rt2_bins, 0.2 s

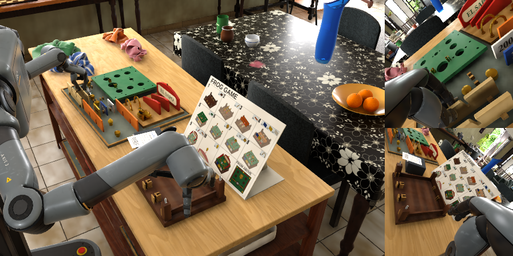R 536 -427 242, -1 1 -100, 56 83 0, 96, tips 17 -13 122, 29 106 123, 6 107 125, -18 107 121. L 272 596 67, -3 -1 -100, -95 -30 3, 1, tips 17 -38 123, 24 -55 125, 6 -55 124, -13 -41 61. Base. Camera 326 -1125 983, 23 78 -58, 96 -29 -1

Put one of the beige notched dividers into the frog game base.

0 128 128 128 128 128 128 0 128 128 128 128 128 128 128 128 128 128 128 128 128 128 128 128 128 128 255 128 128 128 128 128 128 128 128 128 128 128 127 128 128 128
